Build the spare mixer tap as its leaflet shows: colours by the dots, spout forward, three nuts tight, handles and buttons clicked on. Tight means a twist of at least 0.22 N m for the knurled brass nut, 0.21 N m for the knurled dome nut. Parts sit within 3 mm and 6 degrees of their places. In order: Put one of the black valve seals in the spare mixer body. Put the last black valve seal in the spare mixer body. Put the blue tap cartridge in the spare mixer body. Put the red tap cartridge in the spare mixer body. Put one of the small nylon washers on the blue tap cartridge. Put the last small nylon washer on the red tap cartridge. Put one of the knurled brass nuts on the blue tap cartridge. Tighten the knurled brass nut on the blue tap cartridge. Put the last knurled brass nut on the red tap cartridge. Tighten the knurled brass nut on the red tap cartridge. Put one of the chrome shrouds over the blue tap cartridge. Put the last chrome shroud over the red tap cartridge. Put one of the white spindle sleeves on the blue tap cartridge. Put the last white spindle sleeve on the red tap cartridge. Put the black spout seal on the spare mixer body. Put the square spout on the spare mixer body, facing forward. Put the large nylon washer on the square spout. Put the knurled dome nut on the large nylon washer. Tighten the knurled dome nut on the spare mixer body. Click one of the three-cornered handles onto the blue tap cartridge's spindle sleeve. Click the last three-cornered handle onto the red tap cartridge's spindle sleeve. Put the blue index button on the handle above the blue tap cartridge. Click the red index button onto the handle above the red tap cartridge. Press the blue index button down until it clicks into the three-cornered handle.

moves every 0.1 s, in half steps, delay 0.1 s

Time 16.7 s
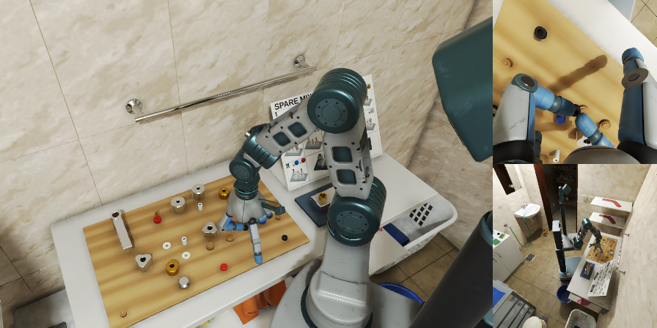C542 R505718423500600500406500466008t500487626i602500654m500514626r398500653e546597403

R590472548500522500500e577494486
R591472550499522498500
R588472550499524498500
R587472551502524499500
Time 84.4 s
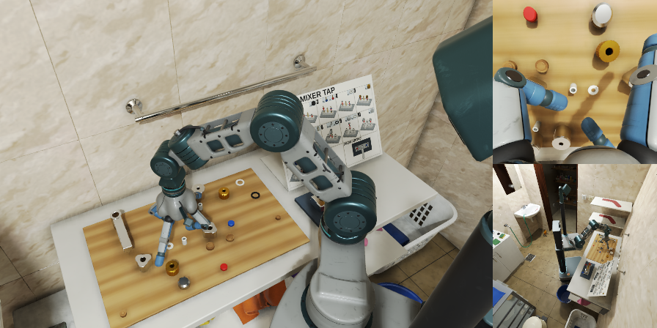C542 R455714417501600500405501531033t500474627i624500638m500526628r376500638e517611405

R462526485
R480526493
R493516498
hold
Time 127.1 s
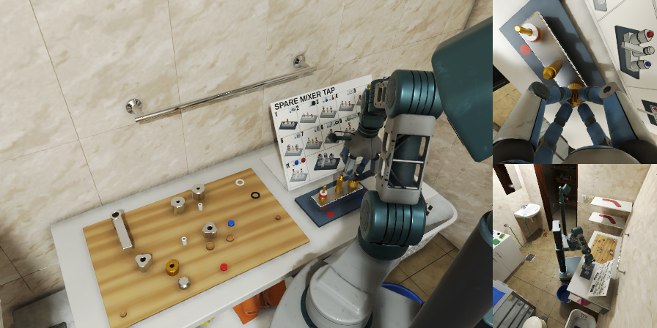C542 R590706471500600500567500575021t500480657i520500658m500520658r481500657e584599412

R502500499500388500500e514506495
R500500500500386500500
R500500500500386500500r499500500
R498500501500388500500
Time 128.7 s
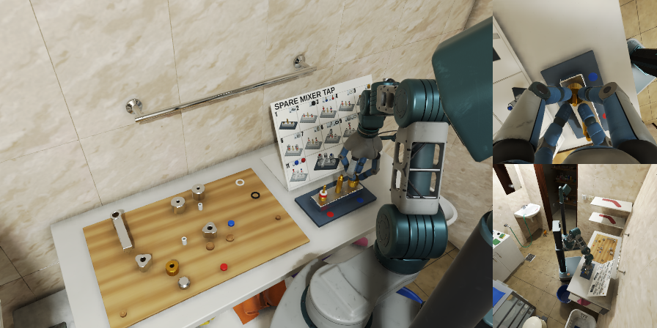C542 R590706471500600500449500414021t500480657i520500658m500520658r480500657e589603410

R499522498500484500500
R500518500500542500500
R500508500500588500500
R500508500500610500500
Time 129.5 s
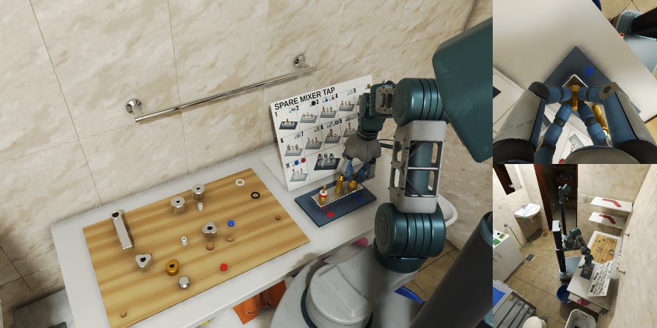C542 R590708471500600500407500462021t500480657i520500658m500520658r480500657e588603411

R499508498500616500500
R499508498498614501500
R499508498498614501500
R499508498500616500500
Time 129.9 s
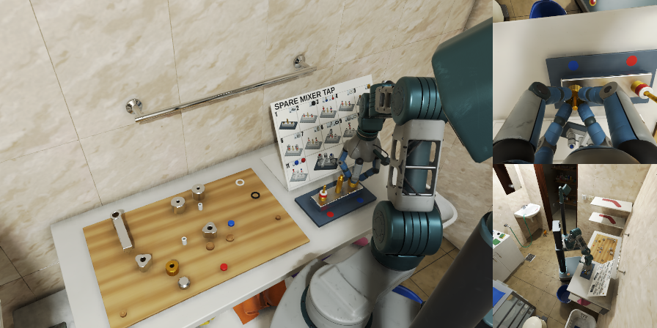C542 R590708471500600500410500543021t500480658i520500657m500520658r480500658e588602412

R497508500500616500500m500501500r500500499
R497508500498614501500e498500507
R498506501498614501500e499500506
R500506500500616500500i499500500
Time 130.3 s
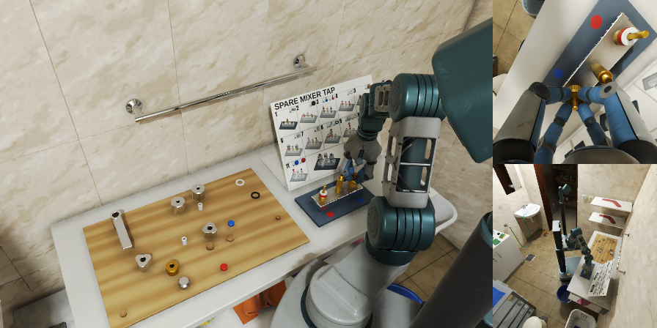C542 R590709471500600500471500596021t500480658i520500657m500520657r480500657e586601413

R498506501500616500500i499500500r501500500
R498506501500616500500
R500506500500616500500
R500506500500614500500i500500501
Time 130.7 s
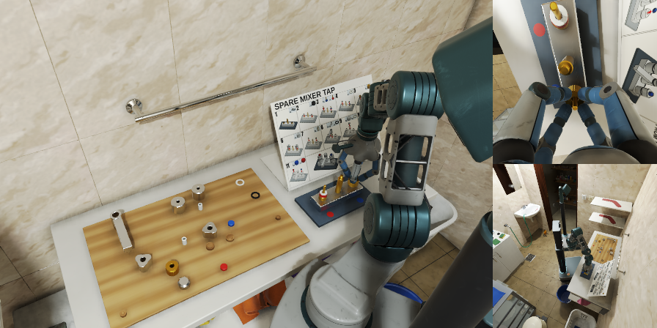C542 R590709471500600500552500586021t500480658i520500657m500520657r479500657e585600414

R500506500500614500500e495500504
R500506500500616500500
R500506500500616500500
R498506501500616500500
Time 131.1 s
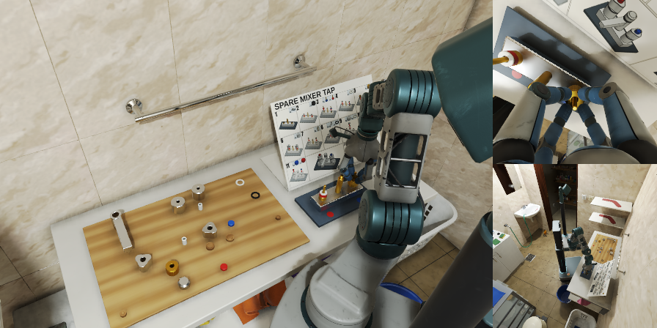C542 R590709471500600500598500520021t500480658i520500658m500520657r480500657e583600414

R497506500500616500500i501500500
R499506498500616500500r502500500
R499506498500614500500m500499501e492498506
R500506500500614500500
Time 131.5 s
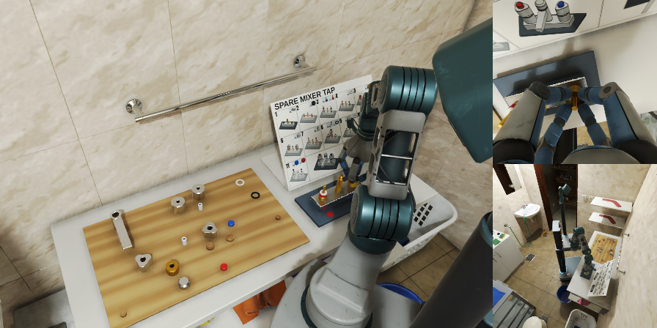C542 R590709471500600500580500440021t500480657i520500658m500521657r480500657e580599415

R500506500500608500500m500499500
R498506501500570500500
R500506500500528500500i500500499
R500506500r501500499
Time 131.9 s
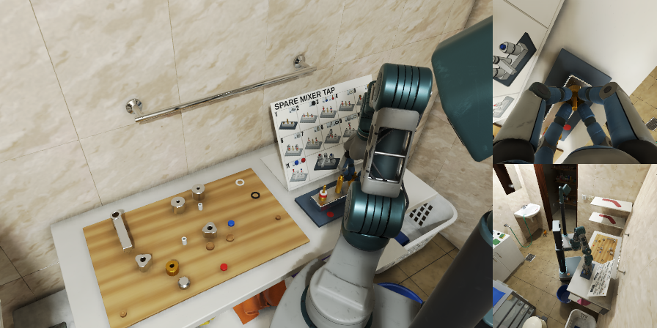C542 R590709471500600500523500403021t500480658i520500658m500520658r480500658e578598416

hold
R500504500
R500494500t500500499
R499484498500494500500i499500501
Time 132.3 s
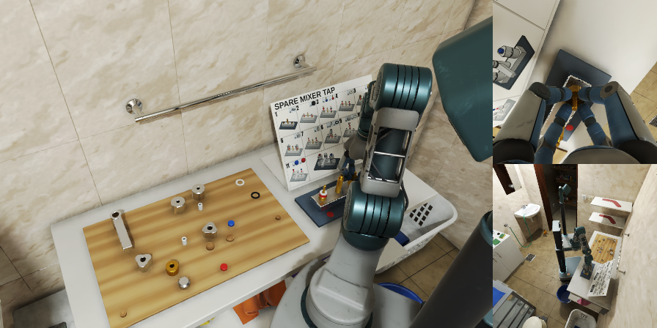C542 R590709471500600500521500402021t500480658i520500657m500520658r480500657e578598416

R498486501500454500500
R500494500500412500500t500500501r499500501e515502494
R500500500499392498500
R502500499500388500500
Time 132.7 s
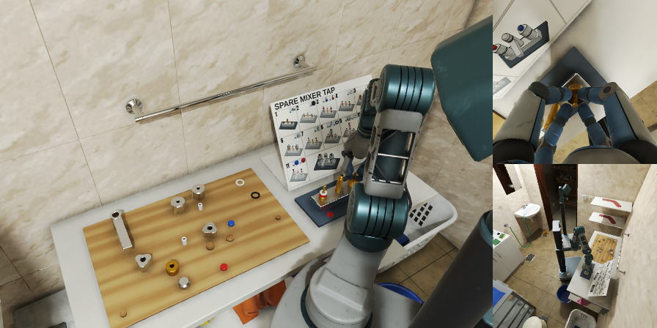C542 R590707471500600500560500420021t500480657i520500658m500520658r480500657e579598414

R497498500500386500500
R500500500500386500500
R500500500500388500500e516506495
R500500500498388501500
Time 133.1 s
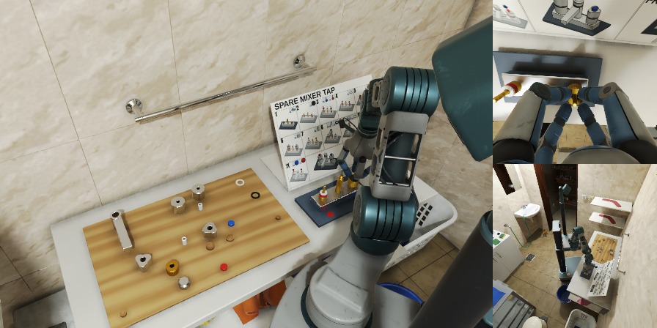C542 R590706471500600500600500491020t500480658i520500658m500520658r480500658e581598413

R502500499500388500500
R500500500500388500500
R498500501500386500500
R500500500500386500500
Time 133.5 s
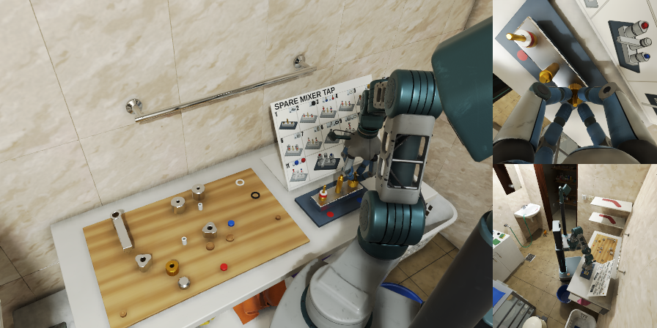C542 R590706471500600500574500567020t500480658i520500658m500520658r480500658e584599412

R500500500500388500500
R500500500500388500500e514506495
R500500500500386500500
R502500499500386500500
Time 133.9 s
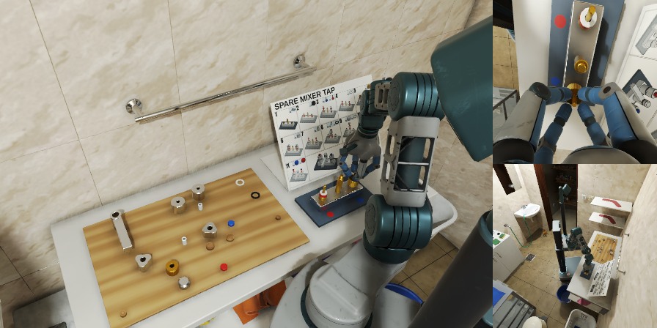C542 R590706471500600500500500600020t500480658i520500658m500520658r480500658e585600412

R497500500500388500500
R497500500500388500500
R500500500500388500500
R502500499500388500500
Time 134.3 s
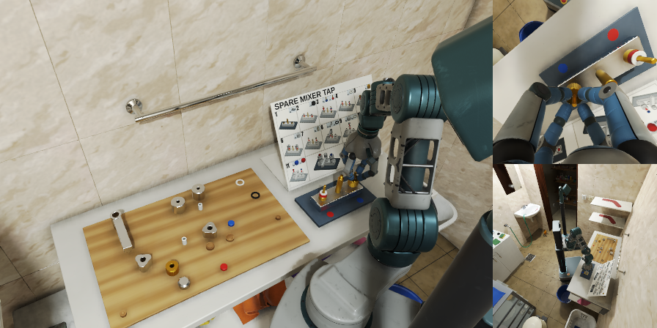C542 R590706471500600500426500568020t500480658i520500658m500520658r480500658e587601411

R500500500500386500500e509508496
R500500500500386500500
R500500500500388500500
R498500501502388499500
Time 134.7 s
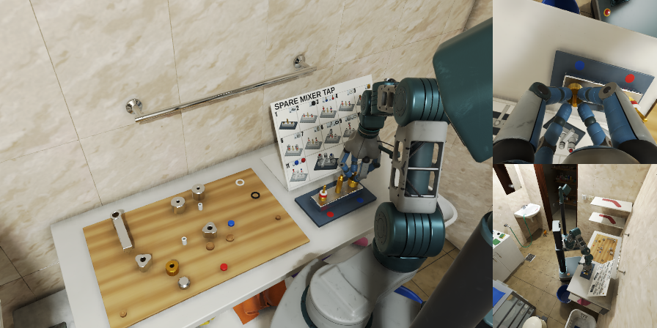C542 R590706471499600500400499491020t500480658i520500658m500520658r480500658e588602410

R500500500502388499500
R502500499500386500500
R500500500500386500500
R500502500500394500500e506508495
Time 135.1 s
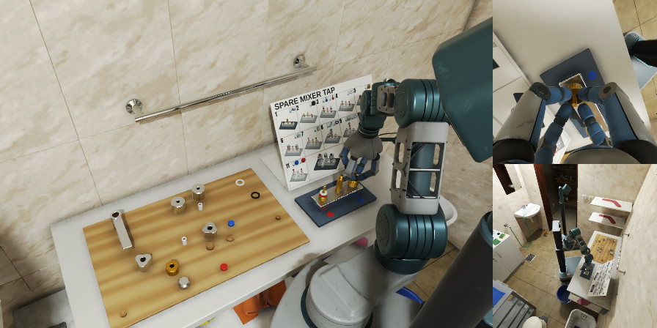C542 R590706471500600500440500420020t500480658i520500658m500520658r480500658e589603410

R499512498500434500500
R500522500500484500500
R498518501500542500500
R500508500500588500500t500499500
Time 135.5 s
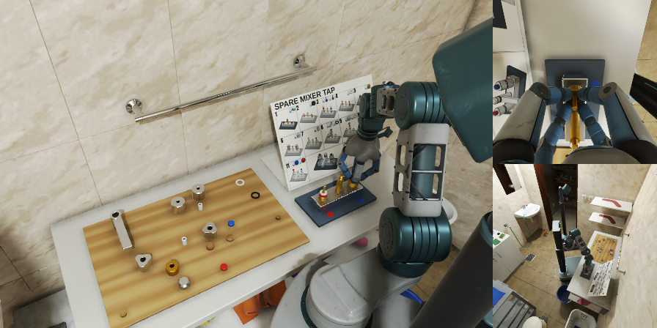C542 R590709471500600500471500404020t500481657i520500658m500520658r480500658e590604411

R500510500500610500500t500498500r501500499
R500510500500616500500i501500500
R499508498500616500500t500498501
R500508500500616500500e501502504
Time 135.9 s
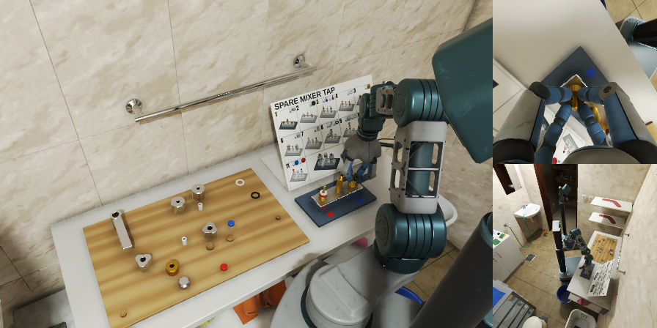C542 R590709471500600500412500453020t500480657i520500657m500520657r480500657e589603411

R500508500498616501500
R499508498498616501500m500501500
R499508498500616500500
R499506498500614500500
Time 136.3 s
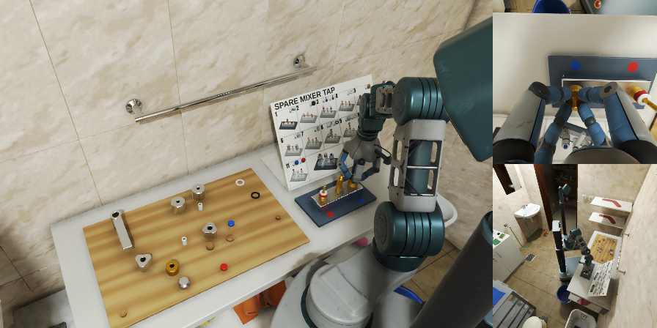C542 R590709471500600500406500534021t500480657i520500657m500520657r480500657e588603412

R499506498500614500500i501500501
R498508501498616501500
R500506500498616501500e499502506
R499506498500616500500r501500500
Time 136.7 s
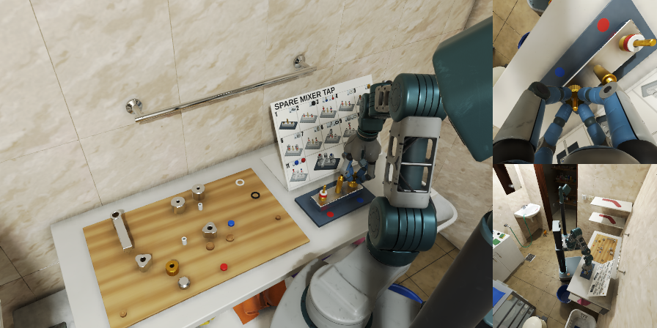C542 R590709471500600500462500592021t500480658i519500657m500520657r480500657e587601413

R499506498500616500500
R498506501500616500500
R498506501500614500500m500500501
R500506500500614500500i502500502
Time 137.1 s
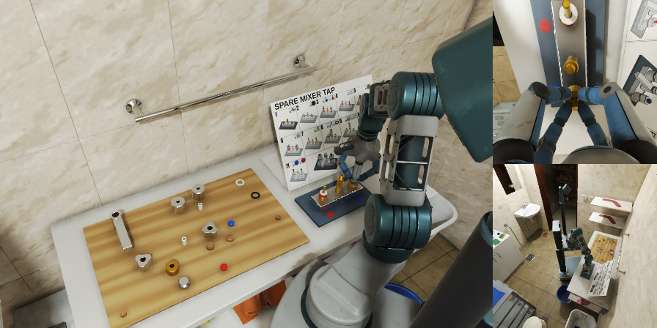C542 R590709471500600500542500591022t500479658i519500657m500520657r480500658e585601413

R500506500500616500500r502500500e495500506
R498506501500616500500
R500506500500616500500t500501500i502500501
R497508500500616500500i501500500
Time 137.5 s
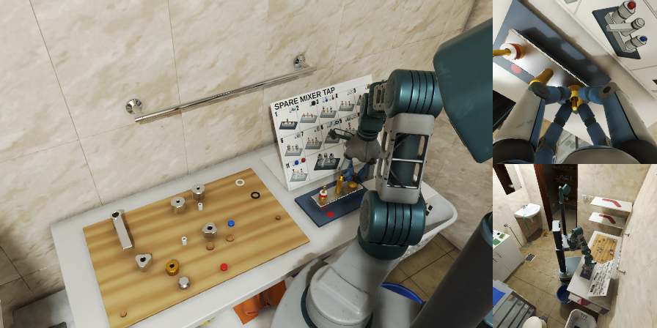C542 R590709471500600500595500530022t500479658i521500659m500520658r480500658e584600414

R497506500500616500500
R497506500500616500500i499500499e493500508
R498508501500616500500i498500499m500499499
R500506500500614500500i498500499r499500500
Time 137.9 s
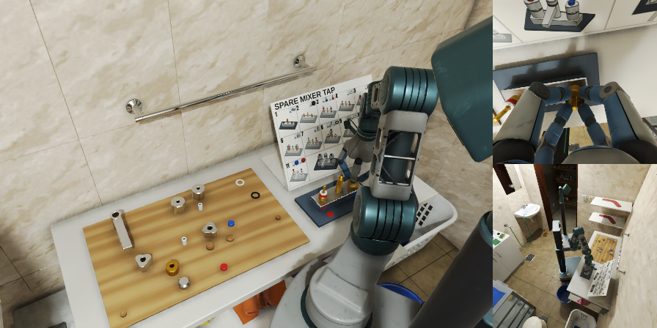C542 R590709471500600500586500449022t500480658i522500658m500521658r481500657e581599415

R498508501500614500500i498500499
R498508501500608500500
R500506500500570500500i498500499r498500501
R498508501500528500500
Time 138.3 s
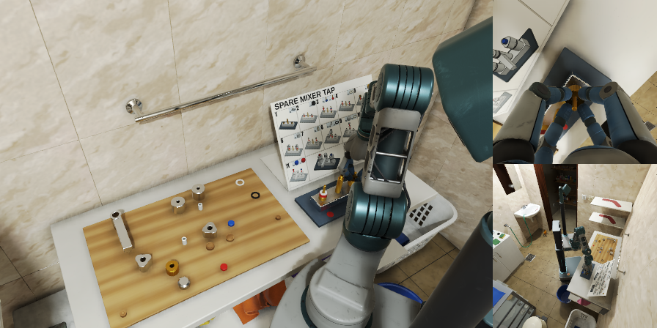C542 R590709471500600500527500404021t500480658i521500658m500520657r482500656e579599416

Rr498500501
Rr497500501
R497504500t500494500i505500500m500506501r491500502
R499494498t500488499i511500499m500513500r484500501
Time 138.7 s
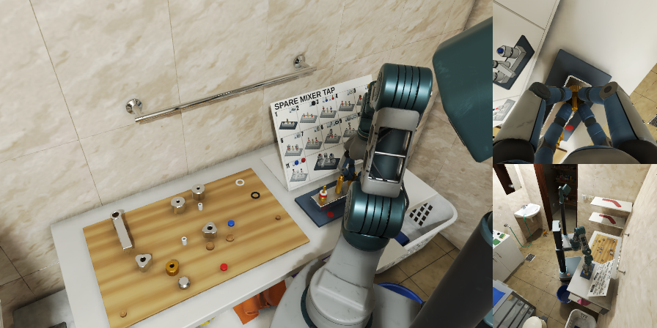C542 R590709471500600500521500402021t500480658i520500657m500520657r481500657e578599416

R499486498500494500500t500487499i513500500m500514500r485500501
R500486500500458500500t500494500i508500500m500508500r494500500
R500492500500420500500t500500501i502500501m500501500r501500500e514502492
R500498500500400500500m500498500e517504493
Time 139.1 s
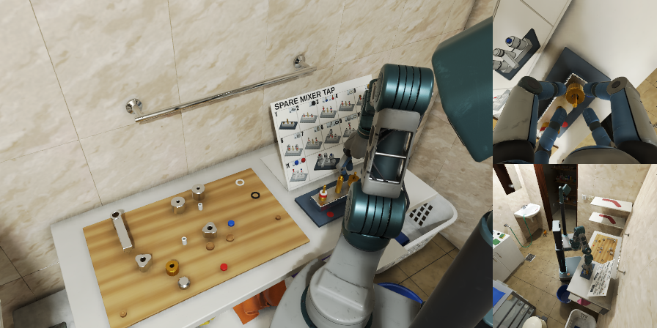C542 R590707471500600500541500409046t500468657i532500657m500533657r468500658e578598415

R499502496500396500500
R499500498502396499500i499500500
R498500501500396500500
R501500502500396500500
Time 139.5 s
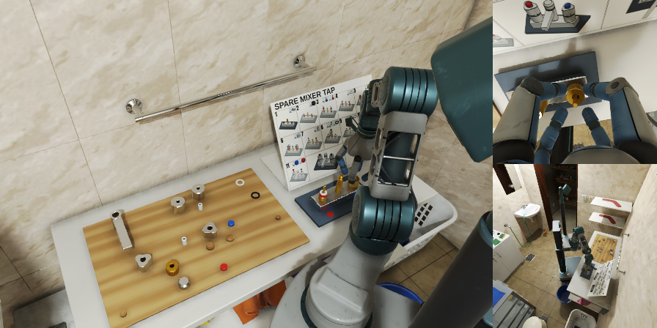C542 R590707471500600500593500462042t500469658i531500658m500531657r469500658e581599413

R500500500500396500500e516504495
R500500500500396500500
R502500499500396500500
R498500501500396500500
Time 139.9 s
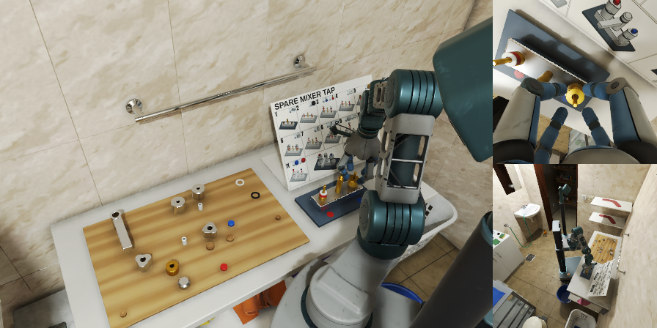C542 R590707471500600500593500537042t500470658i531500658m500531657r469500658e583599413

R499502498498396501500
R500500500500396500500
R500500500500396500500
R500500500500396500500
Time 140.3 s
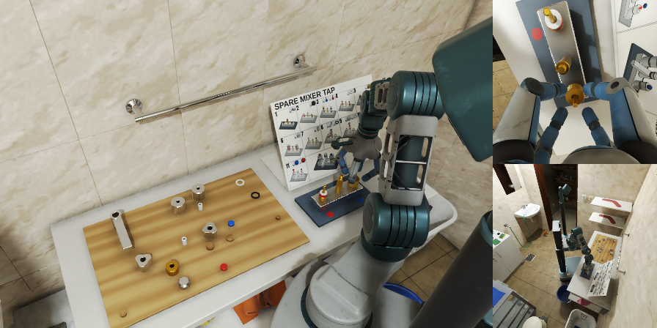C542 R590707471500600500541500591042t500470658i531500658m500531657r469500658e585600412

R500500500500396500500e514506495
R500500500500396500500
R502500499500396500500
R500500500500396500500
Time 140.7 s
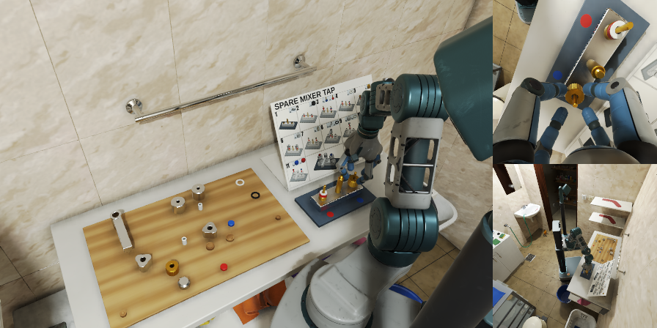C542 R590707471500600500466500594042t500470658i531500658m500531657r469500658e587601412

R497500500500396500500
R499500498500396500500
R500500500500396500500
R500500500500396500500
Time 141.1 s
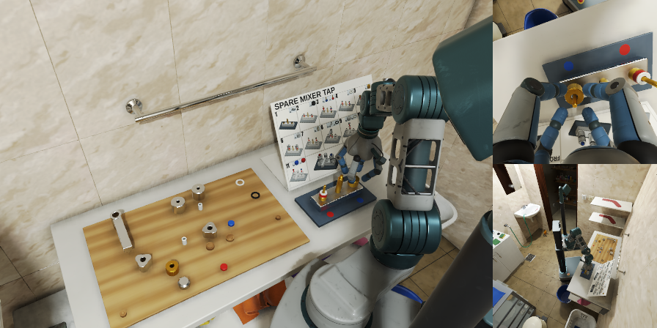C542 R590707471500600500410500543042t500470658i530500657m500531657r469500658e588601411

R500502500500402500500e506508495
R500510500500438500500
R500520500
R498524501
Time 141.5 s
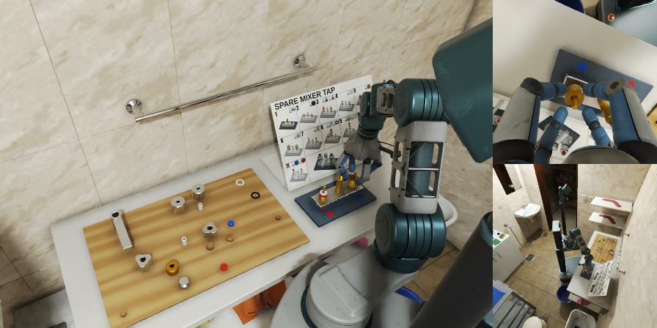C542 R590708471500600500401500489042t500470658i530500657m500531657r469500658e589603411

R500522500
R500514497
hold
hold
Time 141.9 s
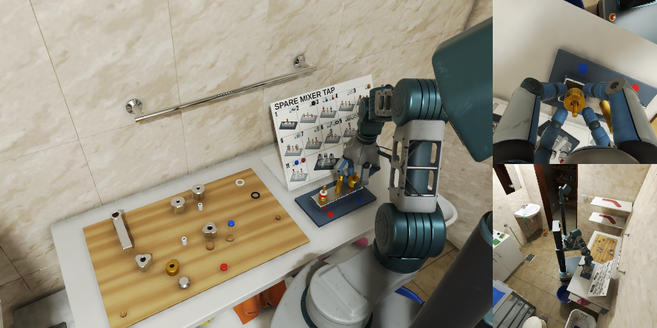C542 R590712471500600500401500489042t500470658i530500657m500531657r469500658e589604413

hold
Rt500506500i495500500m500495500r506500500
hold
Rt500506500i495500500m500495500r506500500
Rt500501500i495500500m500495500r506500500
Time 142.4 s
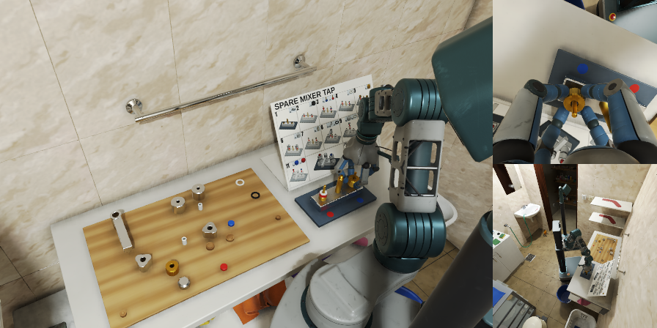C542 R590712471500600500401500489034t500474658i526500657m500527657r474500658e589604413

Ri495500500m500495500r501500499
Rt500503499i499500500m500499500r503500499
Rt500511496i488500495m500489495r514500494
Rt500517492i480500489m500480489r523500488
Ri479500488m500479489r524500488
Ri479500489
R498500501500516500500t500517492i477500488m500477488r525500487
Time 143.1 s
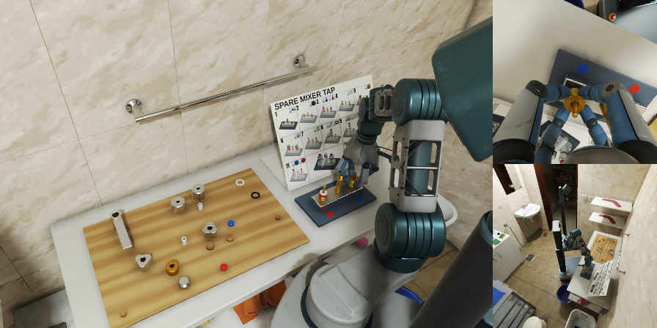C542 R590712471500600500401500489028t500476657i523500657m500523657r476500658e589604413

R498498501500546500500t500519491i474500486m500475486r528500485
R498498501500570500500t500521490i472500484m500472484r531500483
R498498501500578500500
R500498500500570500500
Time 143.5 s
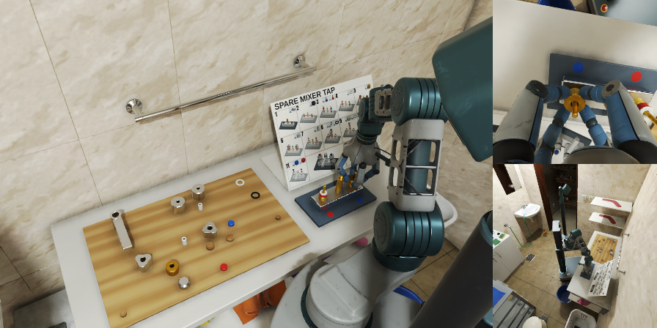C542 R590712471500600500402500518028t500477657i523500657m500523657r476500658e588604413

R500498500500556500500
R500498500500540500500
R500498500500526500500
R500498500500516500500
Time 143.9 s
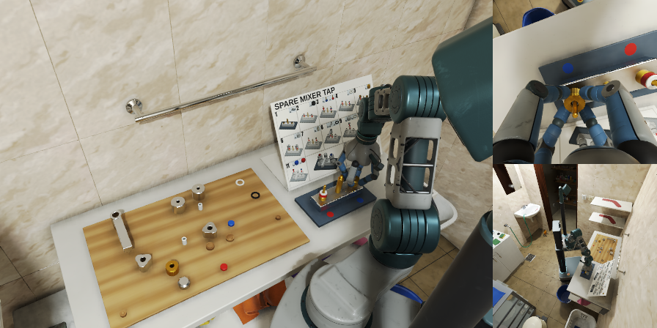C542 R590712471500600500417500555028t500477657i523500657m500523657r476500658e587603414

hold
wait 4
R498496501
hold
hold
